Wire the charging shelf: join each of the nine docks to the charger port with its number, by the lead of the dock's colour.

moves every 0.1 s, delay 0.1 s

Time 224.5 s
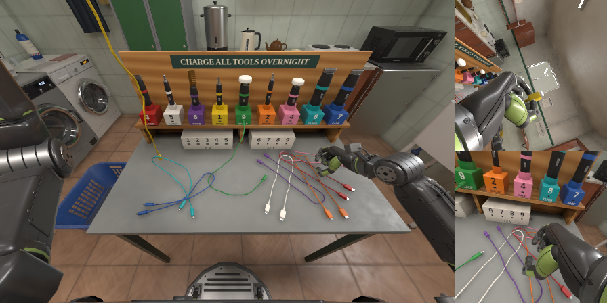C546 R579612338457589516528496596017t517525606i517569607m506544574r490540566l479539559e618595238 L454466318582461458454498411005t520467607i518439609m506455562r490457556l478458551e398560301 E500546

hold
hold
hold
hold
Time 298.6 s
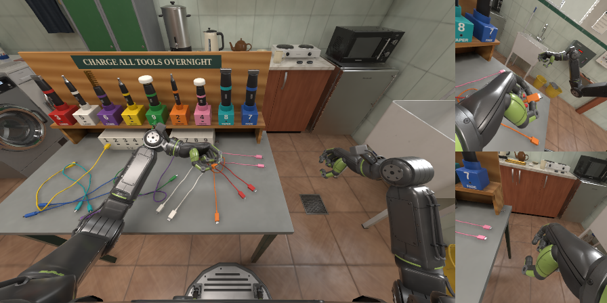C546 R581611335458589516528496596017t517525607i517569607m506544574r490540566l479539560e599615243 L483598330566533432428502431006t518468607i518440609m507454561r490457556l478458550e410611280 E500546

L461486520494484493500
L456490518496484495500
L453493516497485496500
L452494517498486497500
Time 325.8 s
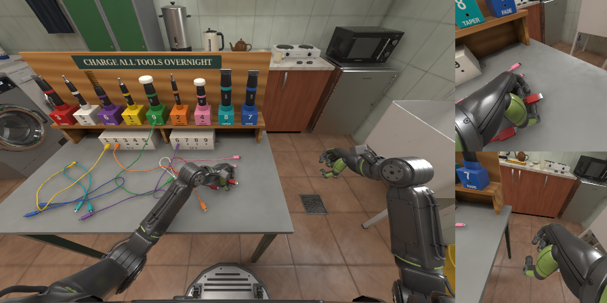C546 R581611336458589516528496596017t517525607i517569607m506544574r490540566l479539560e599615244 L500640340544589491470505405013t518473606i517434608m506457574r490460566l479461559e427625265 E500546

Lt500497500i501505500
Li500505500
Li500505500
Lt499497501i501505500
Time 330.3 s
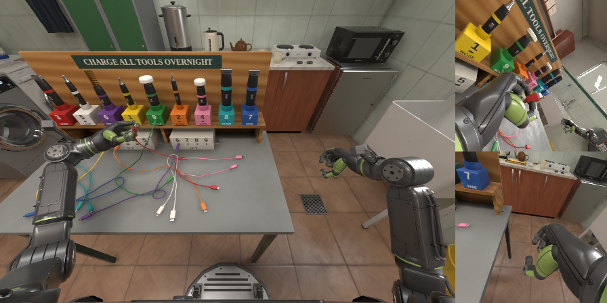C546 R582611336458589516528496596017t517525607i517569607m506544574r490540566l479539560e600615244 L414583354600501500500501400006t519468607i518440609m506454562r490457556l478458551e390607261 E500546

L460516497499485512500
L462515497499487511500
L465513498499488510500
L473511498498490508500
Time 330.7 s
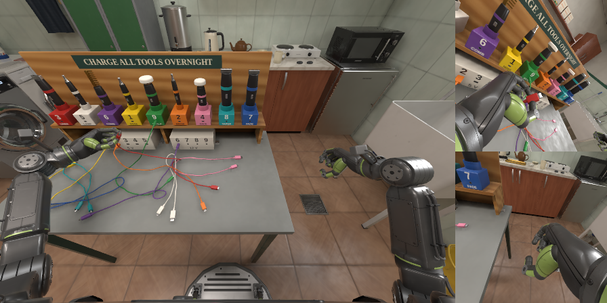C546 R582611336458589516528496596017t517525607i517569607m506544574r490540566l479539560e600615244 L396591354596518521521502402006t519468607i518440609m506454562r490457556l478458551e385606253 E500546

L481507498498493506500
L491502499499496503500
hold
L501499500
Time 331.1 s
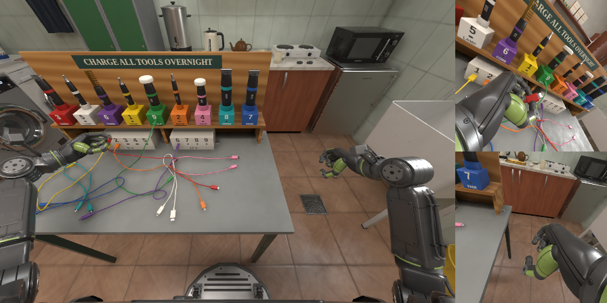C546 R582611336458589516528496596017t517525607i517569607m506544574r490540566l479539560e600615244 L389594354592526530530502405006t519468607i518440609m506454562r490457556l478458551e383605251 E500546

hold
L499500499500500501500
L492503499500500504500
L484508499498500508500
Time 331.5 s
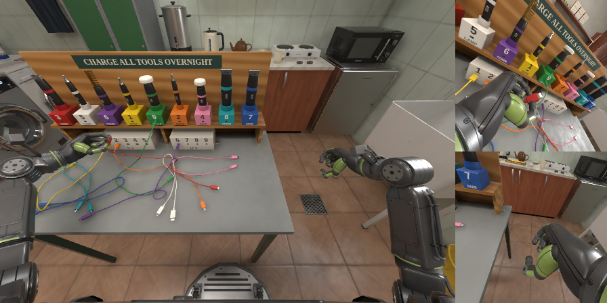C546 R582611336458589516528496596017t517525607i517569607m506544574r490540566l479539560e600615244 L387595354591528530530502405006t519468607i518440609m506454562r490457556l478458551e383604251 E500546

L476514500497499512500
L471517500496498514500
L474516500496494514500e489488494
L481514499496490514500e491493485
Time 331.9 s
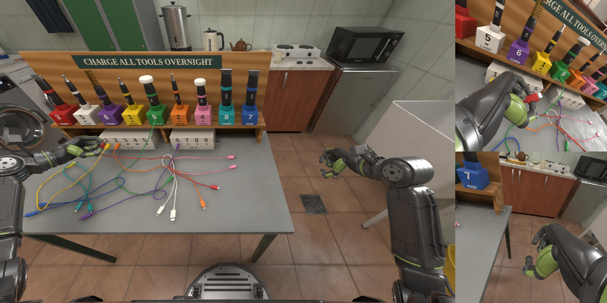C546 R582611336458589516528496596017t517525607i517569607m506544574r490540566l479539560e600615244 L376603354583546532534503406006t519468607i518440609m506454562r490457556l478458551e379599251 E500546

L490511499496486512500
L496507499496484509500
L500505499496484507500
L502504500496484507500
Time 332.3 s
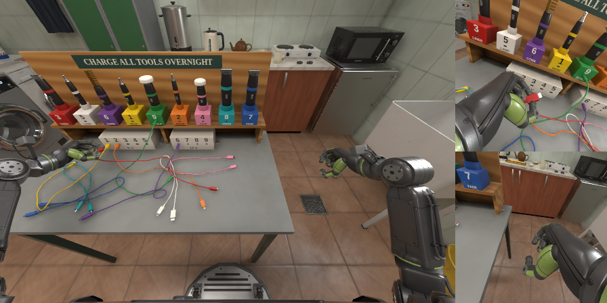C546 R582611336458589516528496596017t517525607i517569607m506544574r490540566l479539560e600615244 L372608355566560545554504416006t519468607i518440609m506454562r490457556l478458551e376598242 E500546

L503504501496483506500
L503504501496483506500
L503504501495484506500
L502505501494484505500t500489494i503513493
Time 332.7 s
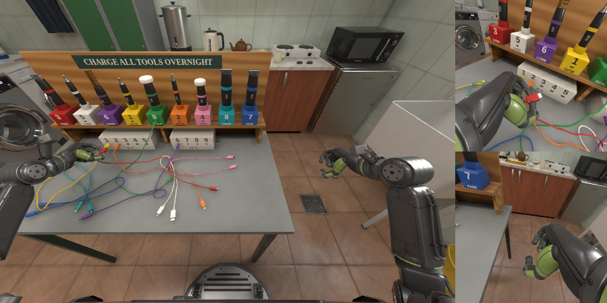C546 R582611336458589516528496596017t517525607i517569607m506544574r490540566l479539560e600615244 L372611356548569555572504431006t519468607i518440609m506454562r490457556l478458551e376598239 E500546

L502505502494483505500i503512493
L502504502494483505500t500490494
L502504502494483504500i501512493
L502505502494483504500t500489494i500513492
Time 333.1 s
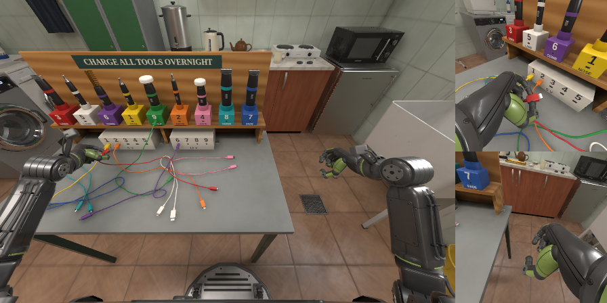C546 R582611336458589516528496596017t517525607i517569607m506544574r490540566l479539560e600615244 L372613357528576558587504452006t518468606i520440609m506454562r490457556l478458551e380603244 E500546

L502505502493483504500t500490495i500512493
L501504503493484503500
L501504503493484502500
L502506503492484502500
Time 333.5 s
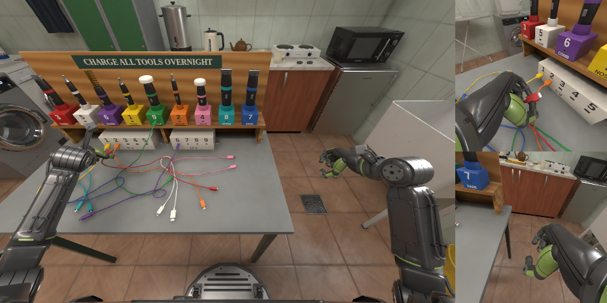C546 R582611336458589516528496596017t517525607i517569607m506544574r490540566l479539560e600615244 L372616358511583555597504475006t518468607i518440609m506454562r490457556l478458551e385606254 E500546

L502508506492484502500e513501529
L501511511493485501500e515500531
L501517519495489501500e518500530
L502521524497493501500e518500528
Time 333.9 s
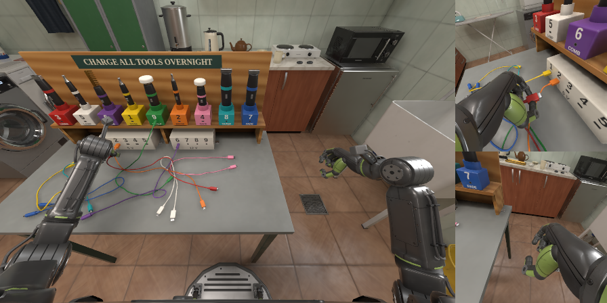C546 R581611336458589516528496596017t517525607i517569607m506544574r490540566l479539560e600615244 L372622363498588547600504496006t518468607i518440609m506454562r490457556l478458551e392606267 E500546

L501519521498496500500t501489494i503513493
L500514515t501486492i503515491
L500506508t501484491i503517489
Lt501488494i501513492r500500499
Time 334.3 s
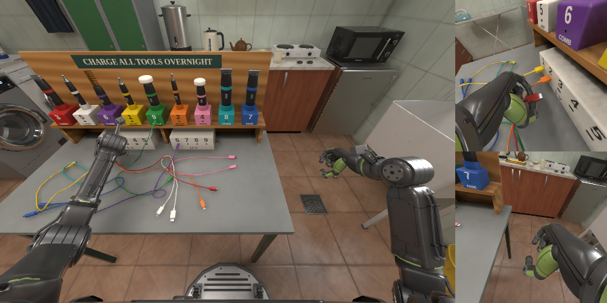C546 R581611335458589516528496596017t517525607i517569607m506544574r490540566l479539560e600615243 L372629370497589545600504499006t519468606i522440609m506454562r490457556l478458551e397606273 E500546

Lt501490495i498512493
hold
hold
hold
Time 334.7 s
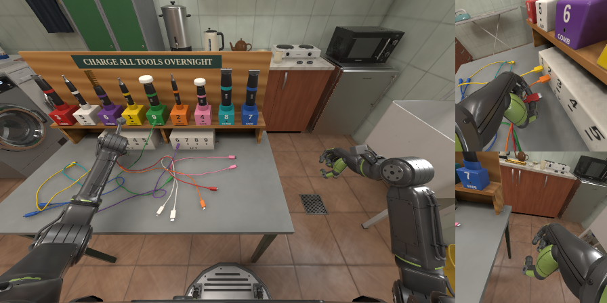C546 R581611335458589516528496596017t517525607i517569607m506544574r490540566l479539560e600615243 L372629370497589545600504499006t519468607i518440609m506454562r490457555l478458550e397606273 E500546

hold
L500500509500498500500
L500502519500495500500
L502502522499495500500
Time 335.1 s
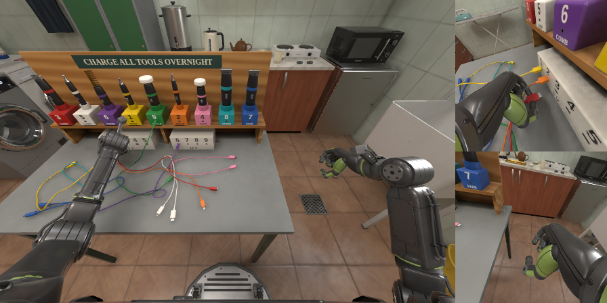C546 R582611336458589516528496596017t517525607i517569607m506544574r490540566l479539560e600615244 L372629375495589545600504503006t519468607i518440609m506454562r490457555l478458550e400605279 E500546

L502501519499496500500
L501499513
L500498507
L499497502
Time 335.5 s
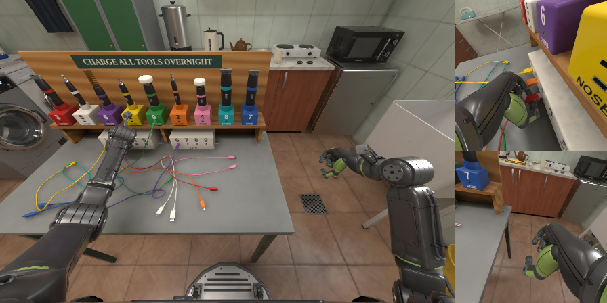C546 R581611335458589516528496596017t517525607i517569607m506544574r490540566l479539560e599615243 L372630381494590544600504506006t519468607i518440609m506454562r490457555l478458550e404601285 E500546

L500497501
L500500501i502511493
L499502501t500488493i502513492
L499501501t500486492i503515491
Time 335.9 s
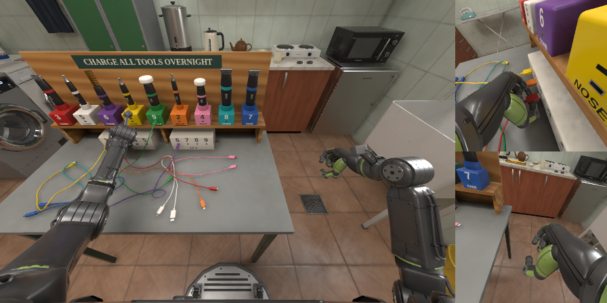C546 R581611336458589516528496596017t517525607i517569607m506544574r490540566l479539560e599615244 L372630382494590544600504506006t519468607i518440609m506454562r490457555l478458550e404601286 E500546

L500499502t501484491i504517490
Lt501482489i504519488
Lt502480487i504520486
Lt502478486i505522485
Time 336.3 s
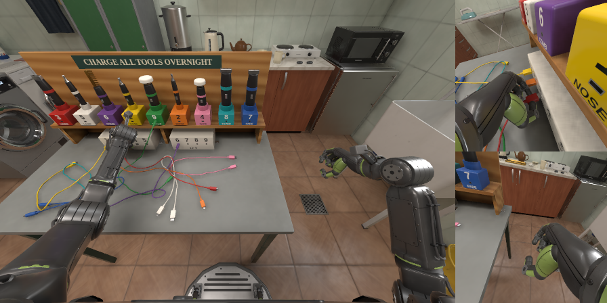C546 R581611336458589516528496596017t517525607i517569607m506544574r490540566l479539560e599615244 L372630382494590544600504506006t519468607i518440609m506454562r490457555l478458550e404601286 E500546

hold
hold
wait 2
L499499503500507500500
L499499504500513500500
